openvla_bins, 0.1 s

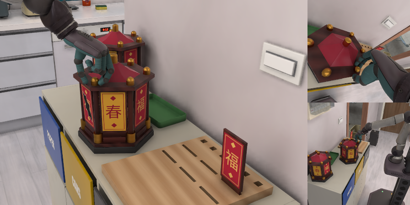R -153 -60 915, -2 91 42, 100 1 1, 26, tips 15 22 124, 24 64 125, 6 63 125, -10 41 66, -22 39 60. Base. Camera 1450, 2 -91 -42

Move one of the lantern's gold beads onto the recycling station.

128 128 128 128 128 128 61 128 128 128 128 127 128 128 127 128 128 128 128 128 128 128 128 128 128
